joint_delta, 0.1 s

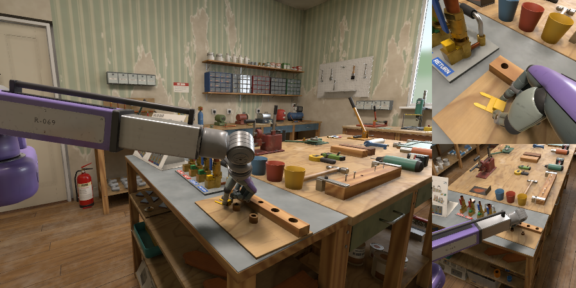R joints 38 81 161 35 -79 -42, 609 -284 23, -23 39 -89, 97 14 -19, 2, tips 15 33 122, 16 64 123, 7 36 86, -8 32 78, -18 32 70. Torso joints 677. Base. Camera 167 -767 323, 62 77 -18, 78 -63 0

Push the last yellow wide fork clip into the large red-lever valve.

R500499500500500500498t501513494i502487497m500498496r500499497l502499496 B500500500
